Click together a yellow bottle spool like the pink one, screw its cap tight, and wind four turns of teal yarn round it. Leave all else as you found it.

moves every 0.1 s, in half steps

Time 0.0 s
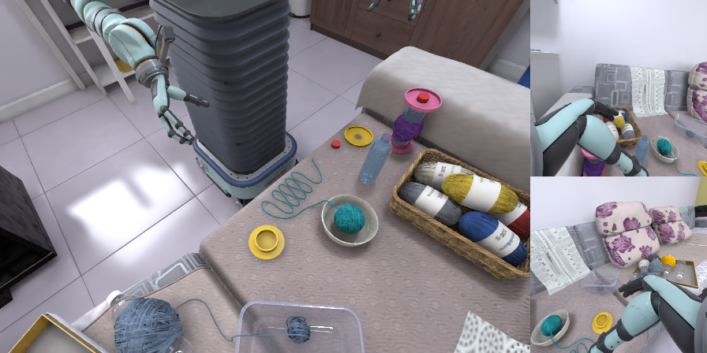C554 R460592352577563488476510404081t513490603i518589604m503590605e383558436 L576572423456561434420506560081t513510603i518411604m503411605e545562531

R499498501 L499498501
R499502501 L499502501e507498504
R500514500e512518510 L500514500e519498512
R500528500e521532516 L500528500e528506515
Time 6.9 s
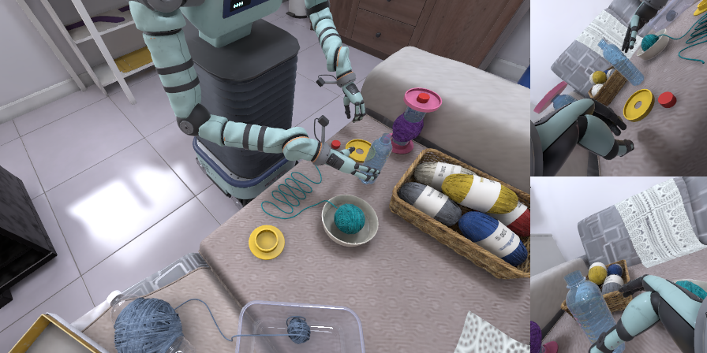C554 R563641360582542540544500410081t513490603i518589604m503590605e446617383 L571656421511598481450522584018t513476605i518446605m503446605e547604522

R551524524 L493510450500506500500
R556528527t500504501i500495501m500495500 L493514443500508500500
R549524523t500504501m500499500 L492514445500508500500
R539516520t500510501i500494501m500498500 L492514452500508500500
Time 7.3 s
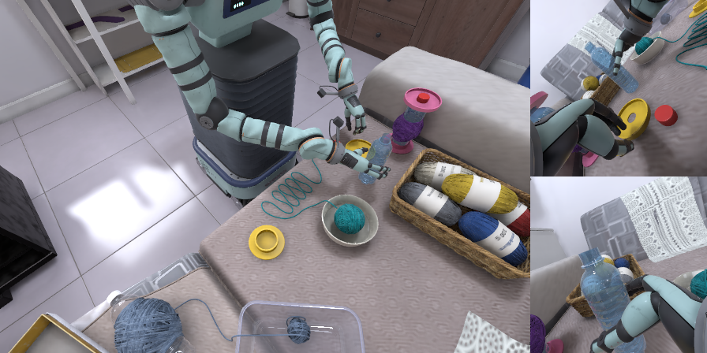C554 R575647365581542540544500410076t513495605i518583606m503585605e458616388 L570660408510598481455522587018t513476605i518446605m503446605e550609512

R528512516t500503500i500499500m500499500 L495516465500506500500
R516504509t500508501i500495501m500497500 L496520482
R503498504t500495499i500502499m500499500 L497522494
R497496501 L498522499
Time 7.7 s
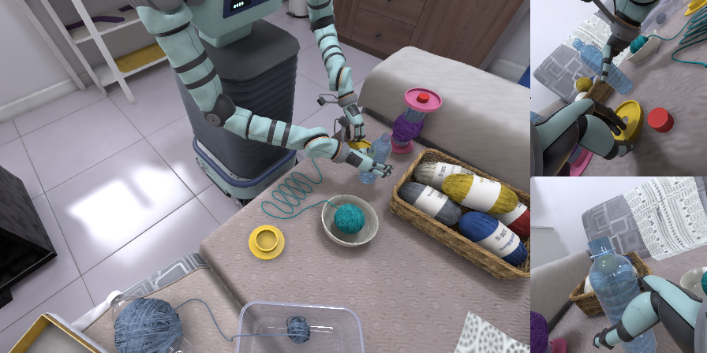C554 R578649367581543540544500410069t513500605i518580606m503583605e463615390 L570665405509598480457522588018t513476605i518446605m503446605e550612506

L499518502
L499510502
Rt500499500i500501500
hold
hold
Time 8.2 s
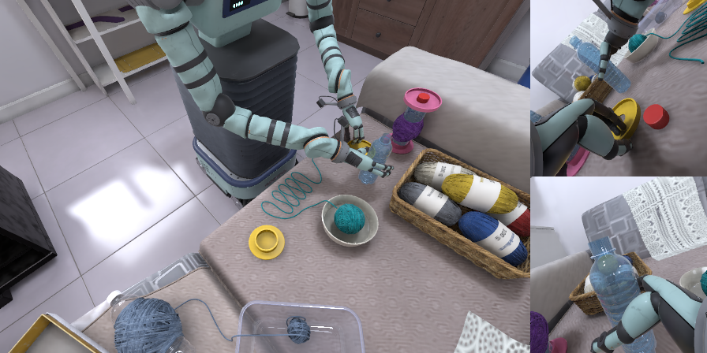C554 R578649367581543540544500410075t513496604i518583605m503583605e463615390 L569666405509598481457522588016t512474604i518446605m503446605e550612506

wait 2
Rt500505500i500494500m500495500 Lt500496500i500505500m500505500
hold
Rm500495500 Li500505500m500506500
Rt500504500i500495500m500495500 Lt500496500i500506500m500506500
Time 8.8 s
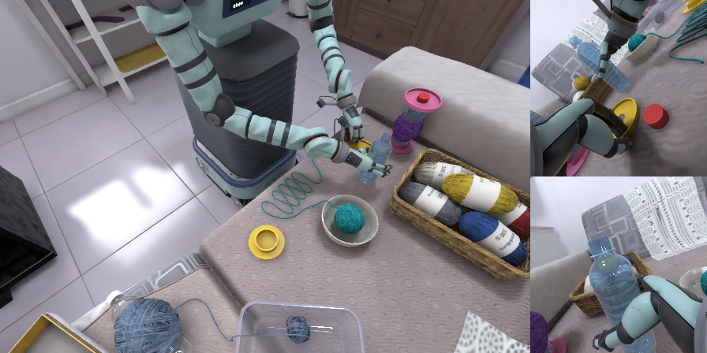C554 R578649367581543539544500410065t513500605i518577605m504578605e463615389 L569667405509598481457521588008t512471604i518451605m503450606e550612506

Rt500505500i500494500m500495500 Li500505500m500506500
Ri500494500m500495500 Lt500497501i500506500m500506500
Rt500504500i500494500m500495500 Lt500497500i500505499m500505499
Rt500504500i500494500m500495500 Lt500496500
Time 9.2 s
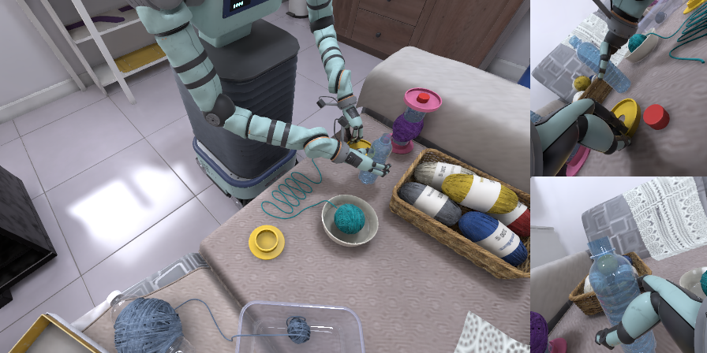C554 R578649367581543539544500410054t513505605i518571605m504573605e463615390 L570667405509598480457522588001t512469605i518456606m503455606e550612506

Rt500504500i500495500m500495500 Lt501494498i499505498m500503498
Rt500504500i500495500m500495500 Lt502486494i499509496m500505497
Rt500504500i500495500m500495500 Lt503480491i499513494m501507496
Rt500504500i500495500m500495500 Li499513494
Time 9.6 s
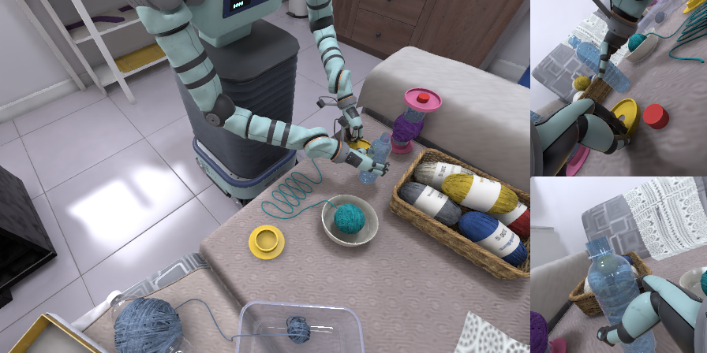C554 R578649367581543539544500410044t513509605i518565605m504567605e463615390 L570667405509598480457522588000t513467604i519457605m503456605e550612506

Rt500504500i500495500m500495500 Lt502481492
Rt500504500i500495500m500495500 Lm500507497
Rt500501500i501500500m500499500
Rt500508499i500496499m500498499
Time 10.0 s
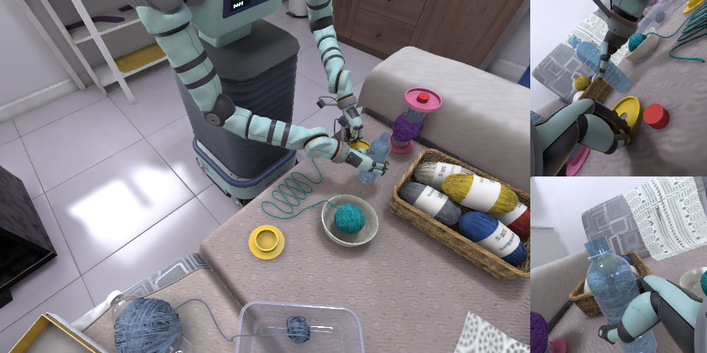C554 R578649367581543539544500410038t513511605i518561605m504563606e463615390 L570667405510598480457522588000t513467604i523459605m504456605e550612506

Rt501516497i500492498m500496498
Rt501521496i499488497m500494498
Rt501517497m500493498
Rt501517497i499488497m500491498 Lt503481491i494512494
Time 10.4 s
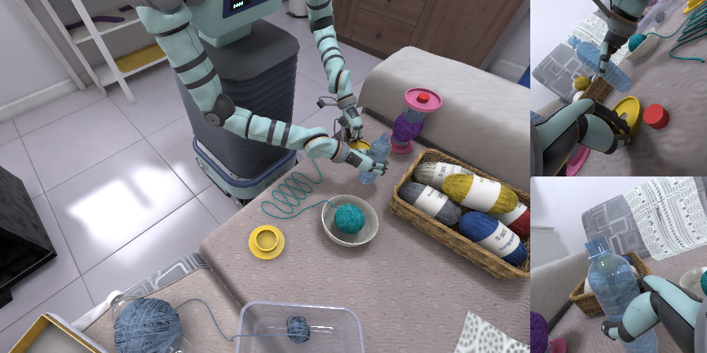C554 R578649367581543539544500410029t513518603i518558604m504562605e463615390 L570667405510598480457522587000t513467604i523459605m504456605e550612506

Rm500491498
hold
Ri500490498 L501494503i499512495
L501480503
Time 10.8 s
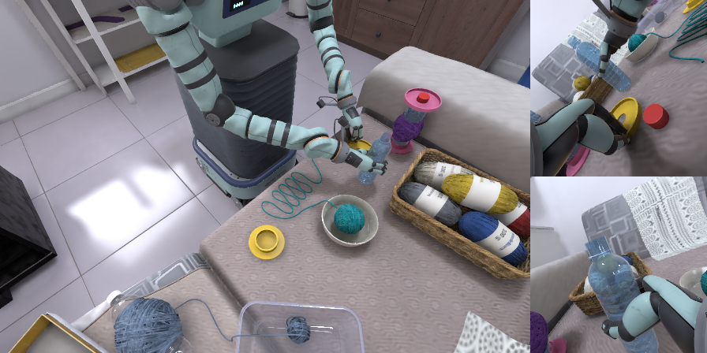C554 R578649367581543539544500410026t513519604i517556604m504560605e463615390 L570667405510598480457522588000t513467604i515458605m504457605e550612506

R500494500 L500456500e518492505
R497486501 L499434502500502500500
R487476499 L502422505500504500500
R468468496500504500500 L505418512501508498500
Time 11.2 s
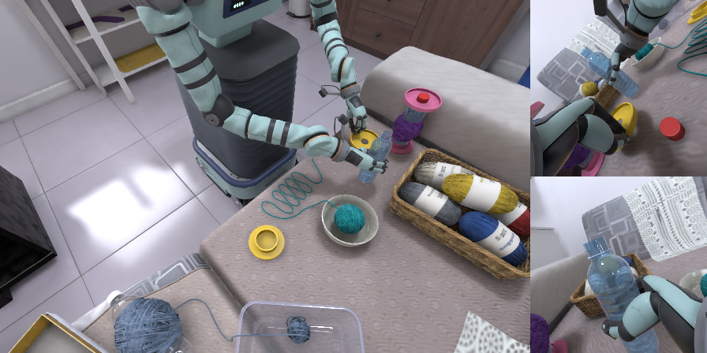C554 R577646367581543539544500410026t513519604i518556604m504560605e461616390 L570654405509598480458522588000t513466603i514457605m504458605e554609509

R442464493500508500500 L508420518501514498500
R416462490501512498500 L511424522500518500500
R405464486499516497500 L512426523500520500500t501482493i502515494
R401468481498516499500 L514426524500520500500e576436524
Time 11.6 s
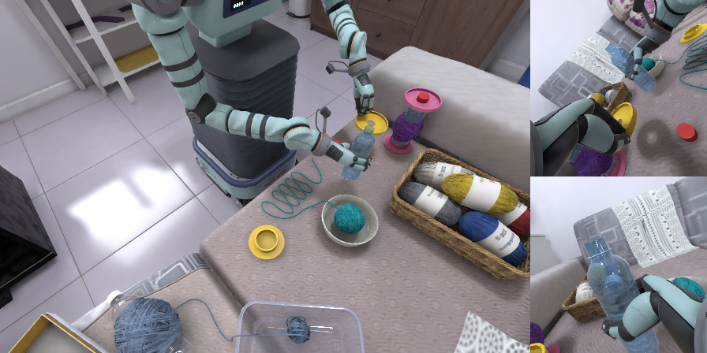C554 R561639364585543532535500406026t513519604i518555604m504560605e447619398 L572638410507598480469522593000t513466603i515456606m504458605e566601515

R403472473500516500500 L514426524499520502500
R408478464501516498500e432498515 L512426523499520502500
R411484454501518498500e437494506 L511426525500520500500t501480491i498512494
R412492444501518498500e446492502 L513426526500518500500
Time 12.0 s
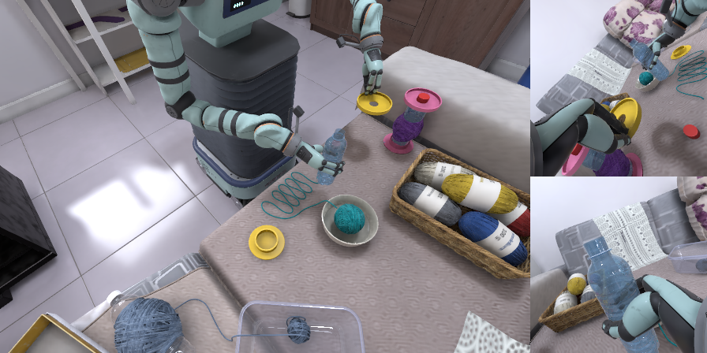C554 R541634355588543521523500403026t513519604i518555604m504560605e431618403 L575622415504598478484522596000t513467604i519458605m504457605e581583520

R414496436499518497500e453492499 L510442519500514500500
R418498433498520499500e457492494 L502472508
R421500433500520500500e464492496 L499490502500502500500
R422504431500520500500e470492497 L500496500
